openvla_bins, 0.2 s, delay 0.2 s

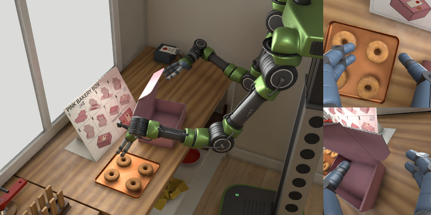R 31 -170 2211, -81 58 8, -13 -31 94, 99, tips 0 -59 146, 12 58 147, -12 58 147. L -170 177 1900, -44 62 65, 30 -58 76, 78, tips 0 48 146, 12 -47 147, -12 -47 147. Base. Camera 1414, 0 -79 -61

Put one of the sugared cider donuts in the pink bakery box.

128 128 128 128 128 128 201 128 128 128 128 128 128 128 128 128 128 148 144 128 128 128 158 128 128 128 128 128 128 128 128 128 128 128 128
